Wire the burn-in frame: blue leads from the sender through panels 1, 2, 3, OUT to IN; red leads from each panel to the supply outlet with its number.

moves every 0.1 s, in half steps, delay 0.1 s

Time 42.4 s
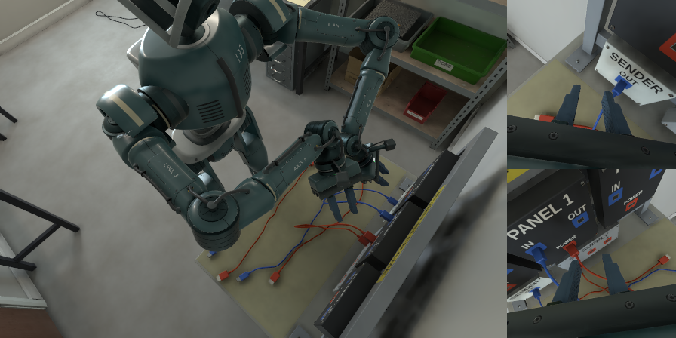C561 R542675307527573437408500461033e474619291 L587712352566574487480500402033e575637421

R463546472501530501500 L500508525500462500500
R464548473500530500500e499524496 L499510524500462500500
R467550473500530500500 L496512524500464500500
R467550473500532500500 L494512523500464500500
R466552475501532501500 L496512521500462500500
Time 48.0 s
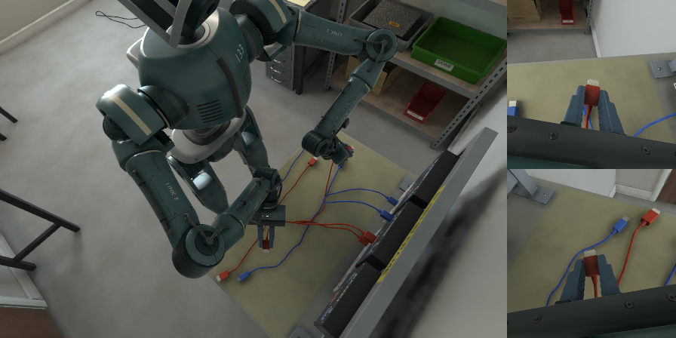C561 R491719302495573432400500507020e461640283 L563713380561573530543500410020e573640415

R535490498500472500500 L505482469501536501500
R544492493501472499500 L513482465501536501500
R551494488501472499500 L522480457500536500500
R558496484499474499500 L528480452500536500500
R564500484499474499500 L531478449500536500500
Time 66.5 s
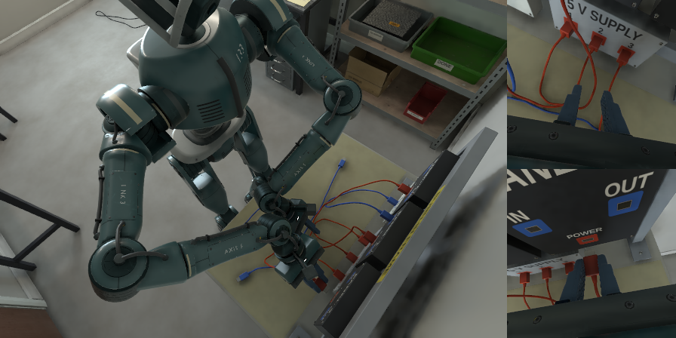C561 R525693270549575455432500426020e435618271 L527712306557576470454500411030e543637369

hold
hold
R500500500 L500500500
R501500499
R507502493500500503500
R514504489497500506500
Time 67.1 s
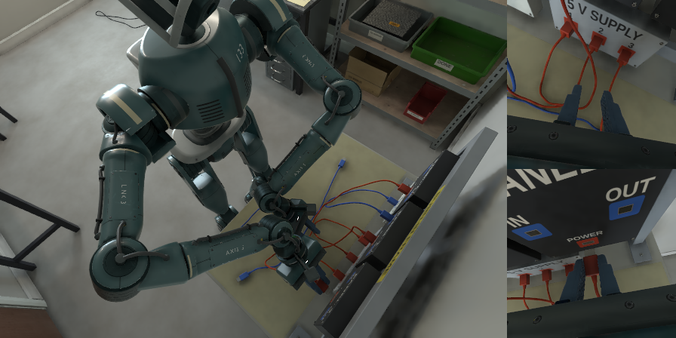C561 R526693269549575455432500426020e436618272 L527713305557576470454500411030e543637369

R515502487
R513500487
R514500486
R518498484497500497500
R520496483496500496500
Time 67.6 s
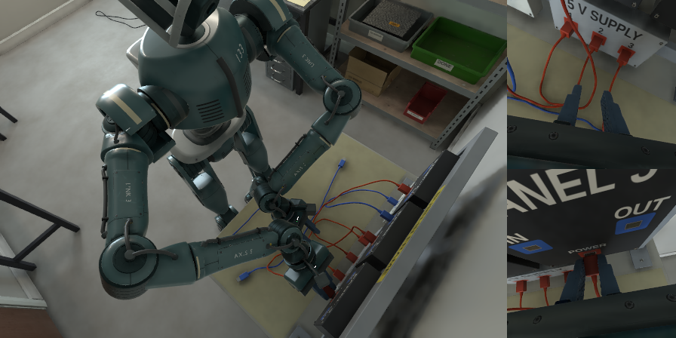C561 R530694266547576455433497426020e439618272 L526712306557576470454500411030e543637369

R523496480497500494500
R521496479497500494500
hold
R510498490496500496500
R499498501499500499500
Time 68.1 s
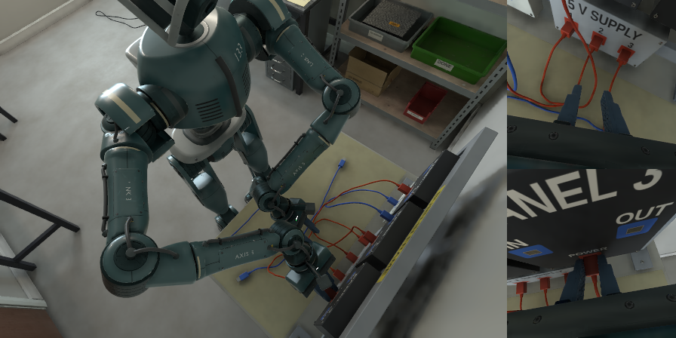C561 R530694266547576455433497426020e440618273 L526712306558576470454500411030e543637369

R496500504
hold
hold
hold
R497500503501500501510
hold
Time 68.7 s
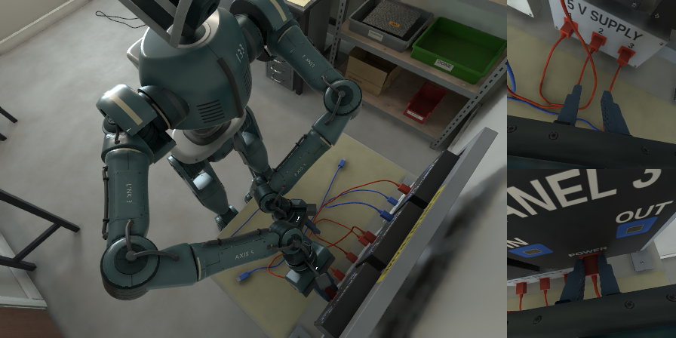C561 R530694266547575454433497426020e440618272 L527713305557576470454500411030e543637369

hold
hold
R500498500
R496492504500500497500
R490484507503500494500 L500498500
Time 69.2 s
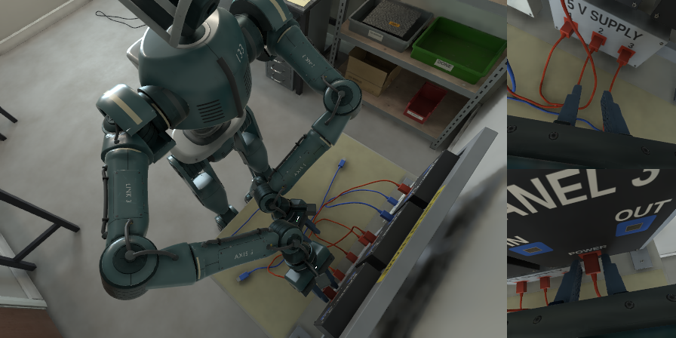C561 R530694266547576455433498426030e439618272 L527713305557576470454500411030e543637369

R482476513503502497500 L501490507500498500500
R475468517501506499500 L502478516500494500500
R475470514500512500500e486478500 L503458531500490500500e516470507
R476478507500518500500e497482503 L506438545500486500500e521458513
R476486502501522501500 L507426555500484500500
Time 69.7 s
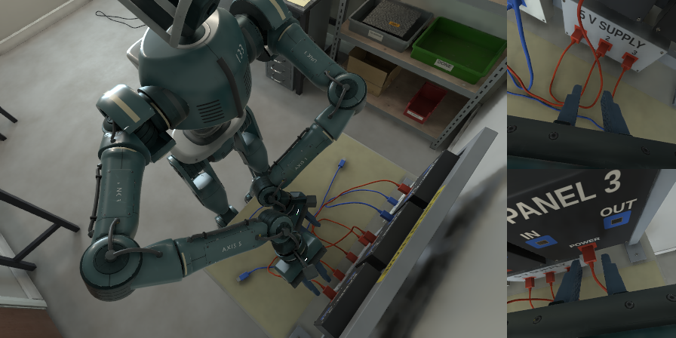C561 R524687270546575452428500431030e434615272 L527705310559576473459500409030e545634370

R477488497501526501500 L509420559500482500500
R477490497500528500500 L510420564501478499500
R477492497500530500500 L512424565501476499500e517432520
R476496499500532500500 L515430565500474500500e507410518
R475500500500534500500 L516440564500472500500e504416521
